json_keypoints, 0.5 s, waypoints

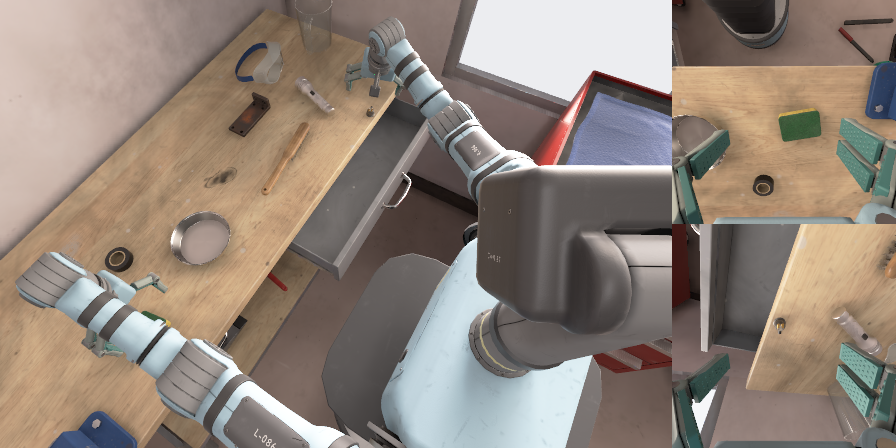R 469 -576 1007, 24 -28 -93, 92 36 13, 120. L 553 212 1043, 0 0 -100, 0 100 0, 120. Camera 121 132 1741, 27 -36 -89, -85 -52 -4
{"right": {"points": [440.1, -543.0, 1118.6, 404.0, -601.4, 997.9, 533.2, -550.8, 1015.8]}, "left": {"points": [552.7, 211.2, 1162.6, 552.7, 281.6, 1042.9, 552.6, 141.6, 1042.4]}}

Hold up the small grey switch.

{"right": {"points": [440.5, -543.0, 1075.8, 404.4, -601.4, 955.0, 533.7, -550.7, 973.1]}, "left": {"points": [552.3, 211.3, 1119.3, 552.2, 281.7, 999.5, 552.2, 141.7, 999.1]}}
